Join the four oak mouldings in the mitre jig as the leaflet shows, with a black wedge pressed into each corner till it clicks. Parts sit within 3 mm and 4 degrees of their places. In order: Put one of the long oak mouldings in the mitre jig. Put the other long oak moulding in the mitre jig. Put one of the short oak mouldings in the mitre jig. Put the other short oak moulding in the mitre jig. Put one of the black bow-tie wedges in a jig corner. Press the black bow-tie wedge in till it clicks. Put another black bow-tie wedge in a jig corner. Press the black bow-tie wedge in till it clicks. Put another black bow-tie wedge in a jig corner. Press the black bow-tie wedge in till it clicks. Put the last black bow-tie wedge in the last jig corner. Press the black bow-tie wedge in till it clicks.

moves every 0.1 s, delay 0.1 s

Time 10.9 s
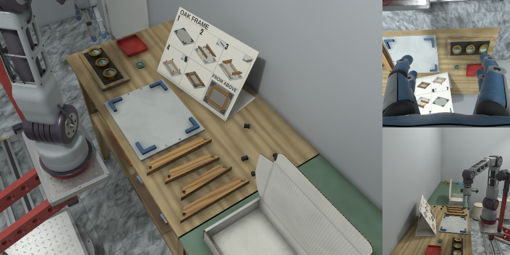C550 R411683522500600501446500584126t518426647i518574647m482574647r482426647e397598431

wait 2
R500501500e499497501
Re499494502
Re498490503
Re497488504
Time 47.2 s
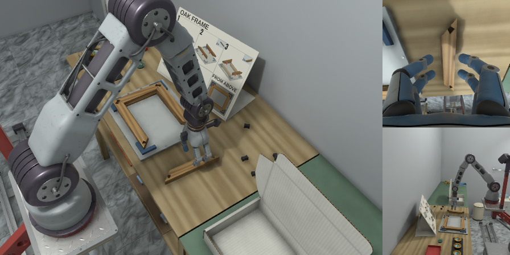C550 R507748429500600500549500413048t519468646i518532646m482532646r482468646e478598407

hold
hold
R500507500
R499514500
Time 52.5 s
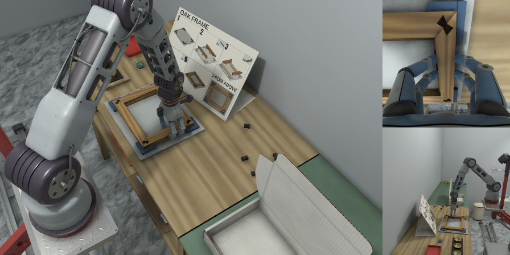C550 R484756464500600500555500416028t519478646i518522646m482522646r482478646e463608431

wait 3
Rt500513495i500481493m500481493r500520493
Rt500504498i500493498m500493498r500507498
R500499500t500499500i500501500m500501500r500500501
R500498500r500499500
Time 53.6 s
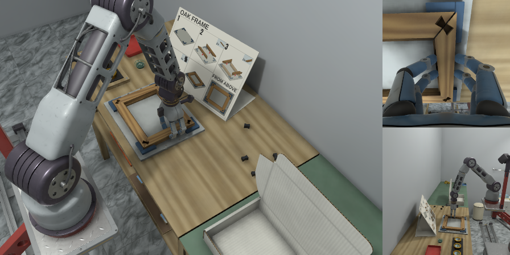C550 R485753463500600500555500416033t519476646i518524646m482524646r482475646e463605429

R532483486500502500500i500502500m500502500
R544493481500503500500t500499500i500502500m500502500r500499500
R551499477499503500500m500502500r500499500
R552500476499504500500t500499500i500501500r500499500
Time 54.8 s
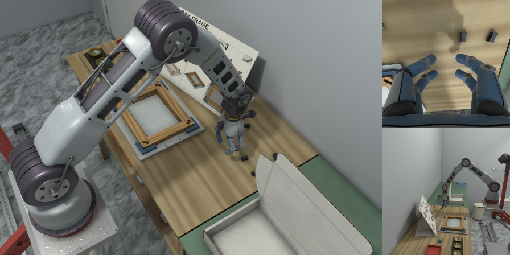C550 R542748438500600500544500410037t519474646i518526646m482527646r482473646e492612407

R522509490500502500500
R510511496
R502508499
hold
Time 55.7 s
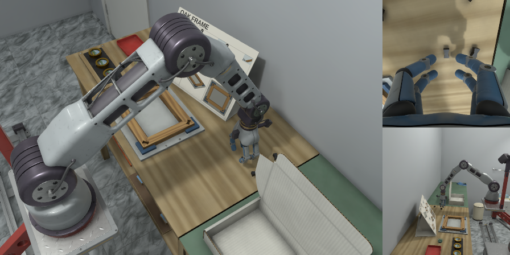C550 R548752435500600500542500409035t519475646i518525646m482525646r482474646e496617405

R499513500i500496500
R499517499500499500500t500504500i500496500m500495500r500505500
R499518499t500504500i500496500m500496500r500504500
R499515499i500496500m500496500r500504500
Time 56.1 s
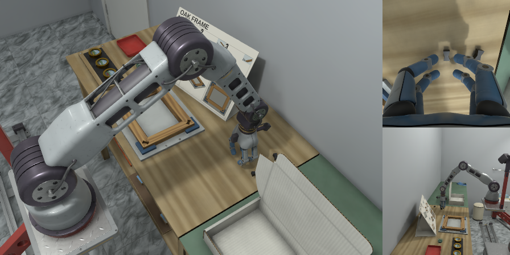C550 R548758435500600500543500410026t519479646i518521646m482520646r482479646e498621407

R499510500t500504500i500496500m500496500r500504500
Ri500496500m500496500r500504500
Rt500504500i500496500m500496500r500504500
Rt500504500i500496500m500495500r500504500
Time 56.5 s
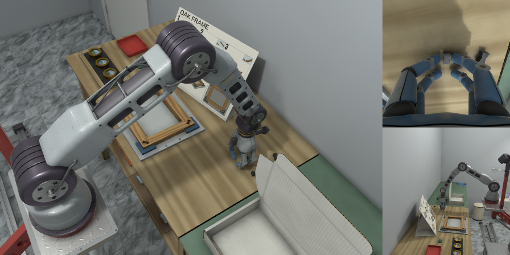C550 R548760435500600500543500410016t519484646i518516646m482515646r482484646e499622407

Ri500496500m500495500r500505500
Rt500504500i500496500m500495500r500505500
R500496500i500496500m500495500r500505500
R500489500t500504500i500496500m500495500r500505500
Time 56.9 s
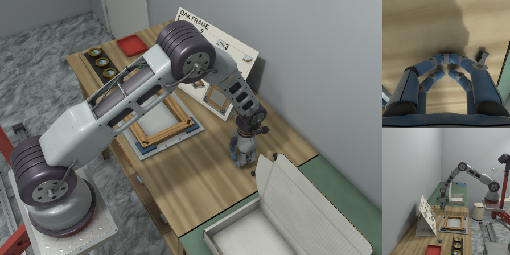C550 R548760435500600500543500410008t519488646i518512646m482510647r482489646e499622407

R501482500t500504500i500495500m500495500r500505500
R501478500t500499500i500501500m500495500r500505500
R500481500t500502499i500496498m500497498r500503498
Rt500506497i500489495m500491495r500508495
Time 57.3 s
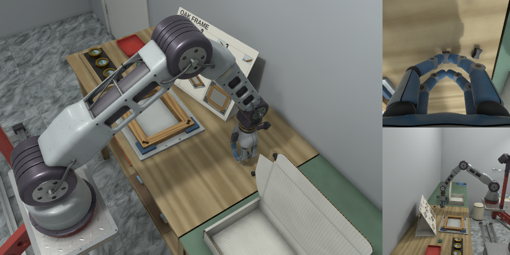C550 R548752435500600500543500410007t519488646i518511647m482506647r482493647e496617405

Rt500511495i500484492m500486492r500514492
R500500500t500511495i500484492m500485492r500515492
Ri500485493m500486493r500514493
R500498500
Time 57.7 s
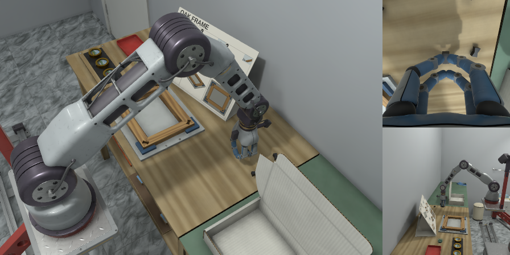C550 R548752435500600500543500410004t519490646i518509646m482505645r482494645e496616405

R499492501
R496487503500498500500
R484488510500491500500
R470495518499483500500
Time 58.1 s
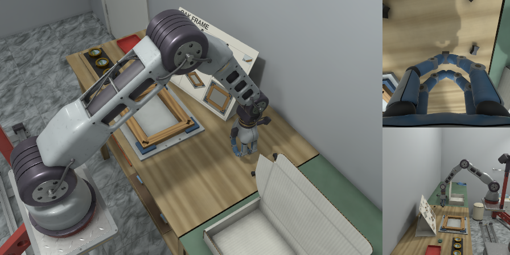C550 R545748436500600500547500412004t519490646i518509646m482505645r482494645e493613406

R456498526499477500500
R450500530500473500500
R447499532501471500500
R446500532500470500500
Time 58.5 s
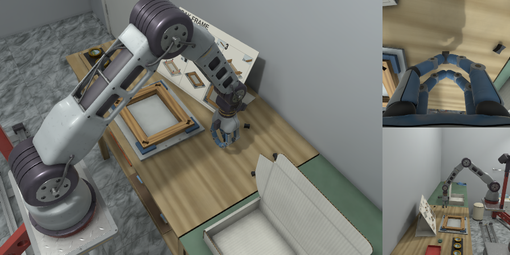C550 R523747449501600500578499438004t519490646i518509646m482505645r482494645e483608414

R446500532500471500500
R448500531500472501500
R454500527500475501500
R462501522500479501500
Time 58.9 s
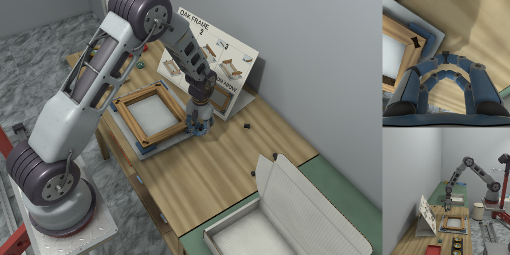C550 R505747460501600499594499467004t519490646i518509646m482505645r482494645e472605422

R475504515501486500500
R486508509501492500500
R494507503
hold
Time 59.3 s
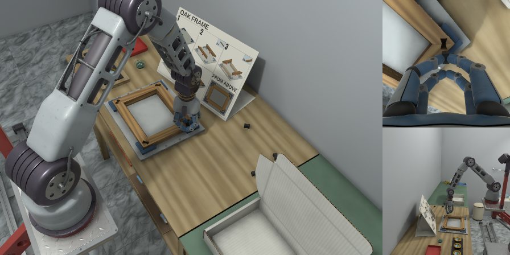C550 R498750464501600500598499481004t519490646i518509646m482505645r482494645e468606426

hold
hold
R501501505
R502503511
R502504514
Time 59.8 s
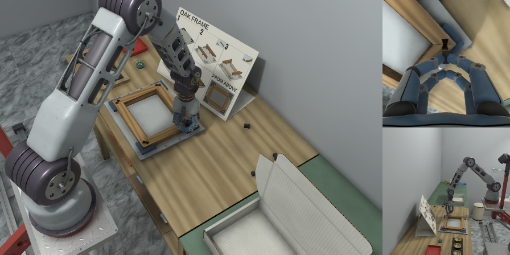C550 R498750465501600500598499481004t519490646i518509646m482505645r482494645e468607427

R502504513
R501503508
R501503504
R500503500
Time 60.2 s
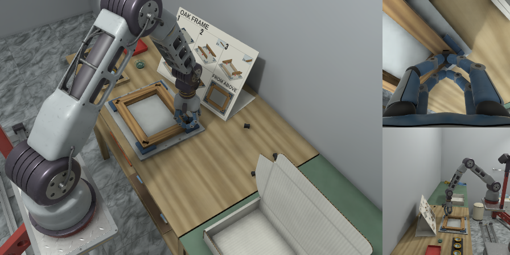C550 R499751469501600500598499481004t519490646i518509646m482505645r482494645e468609429

R500504500t500511495i500486494
R500504499
R500503500
R500502500
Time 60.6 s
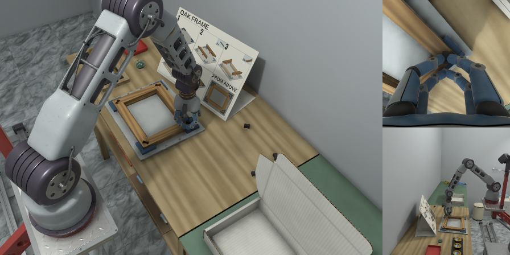C550 R499753469501600500598499481004t519490646i518510646m482505645r482494645e469610430

hold
hold
hold
Rt500505498i500493497m500493497r500507497
R500499500t500499500i500499500m500499500r500501500
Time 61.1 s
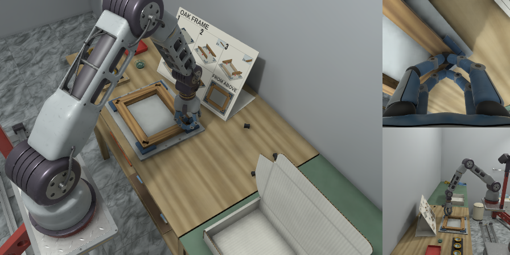C550 R499753469501600500598499481004t519490646i518510646m482505645r482494645e469610430

Ri500501500m500501500r500499500
hold
Rt500500499i500501499m500501499r500499499
Rt500499500i500501500
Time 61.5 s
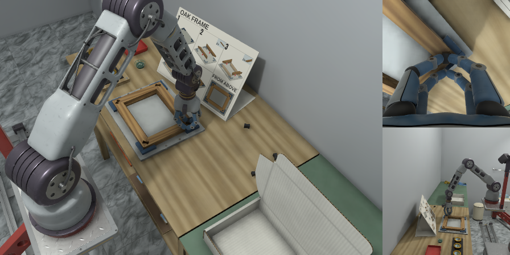C550 R499753469501600500598499481007t519488646i518512646m482507646r482492645e469610430

R500499500t500496500i500504500m500503500r500497500
R501497500
R502493500m500505501r500495501
R504490499m500506501r500495501
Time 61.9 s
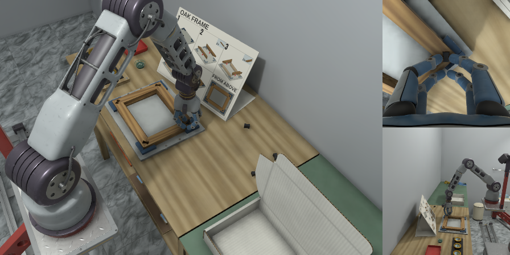C550 R499752469501600500598499481014t519485646i518515646m482509646r482490645e469609429

R507492499t500500501
R510497498m500504501r500497501
R508503498m500502500
R505507499
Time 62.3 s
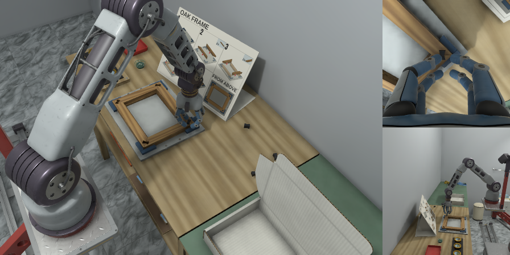C550 R502750469501600500598499481015t519484647i518515646m482515647r482485646e470609428

R502510500
R501512500
R500512500
R500514500t500499500
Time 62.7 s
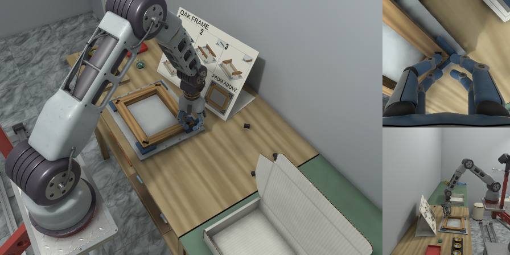C550 R502753469501600500598500481014t518485646i518515646m482516646r482485647e471611429

R501513499499501500500t500498501
R501512499
Rt501497503
Rt501497504
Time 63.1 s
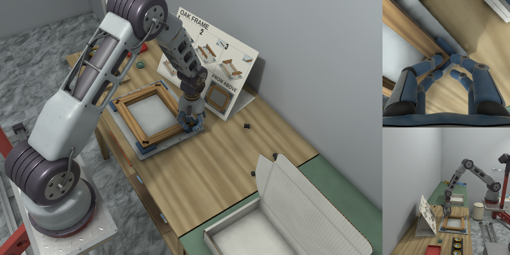C550 R502753469500600502598501481014t518486644i518515646m482516646r482485647e472611429

hold
R501507499t501492504i500504500m500504500r500496500
R501501499t501491504
R506493497498500499500t501490504
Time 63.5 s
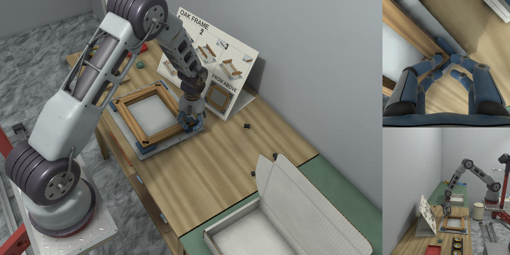C550 R503753469500600501598501480018t518484646i518518646m482518646r482482647e471611429

R513484493498499499500t501491503
R527482487499497499500t500497500
R541489482500495500500t500503498
R551498478500494500500t499505498
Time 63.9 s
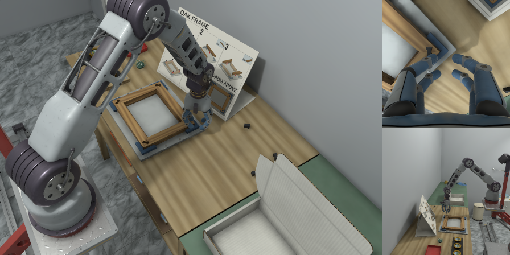C550 R512747464500600500599500484027t519477648i518519646m482519646r482481647e475609423

R555500476500493500500
R555500476500493500500
R555500476500493500500
R554501476499493499500
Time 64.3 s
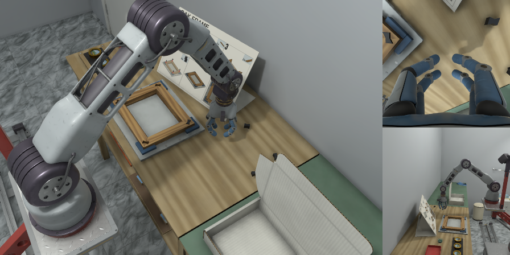C550 R535747455500600500600500494023t518480647i518519646m482519646r482481647e487614416

R554501475500493499500
R554500476500494500500
R555500476500494500500
R554500476500493499500
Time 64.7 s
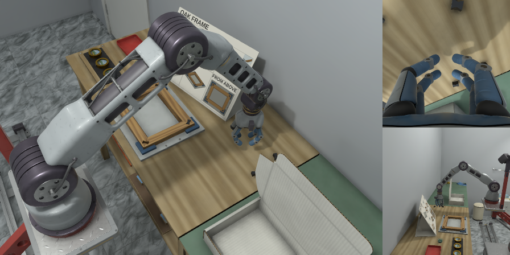C550 R559747444500600500600500504023t518480647i518519646m482519646r482481647e497622409

R553501476500493499500
R549501478500494500500
R543503482500495500500
R531506487500496499500
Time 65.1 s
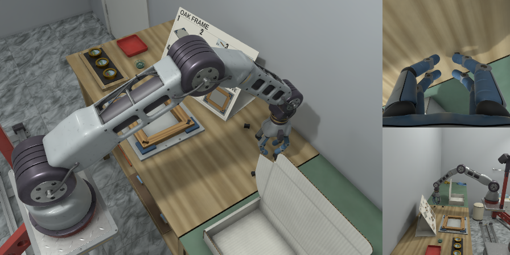C550 R577748437500600500599500512023t518480647i518519646m482519646r482481647e506632403

R517511493
R506511497
R501507499
hold
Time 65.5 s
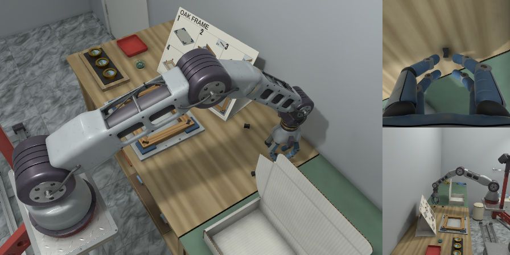C550 R581751435500600500599500514023t518480647i518519646m482519646r482481647e509638402

hold
R499505500
R499510499
R498516499
R499518499t500503500i500499501m500499501r500502500
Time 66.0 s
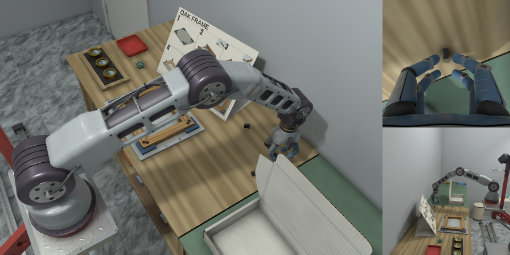C550 R581754435501600500599499514023t518480647i518519646m482519646r482481647e510639403

R499517499t500506500i500496501m500496501r500505500
R500512499m500495500r500505500
R500506500t500506500i500494500m500494500r500506500
Rt500506500i500494500m500494500r500506500
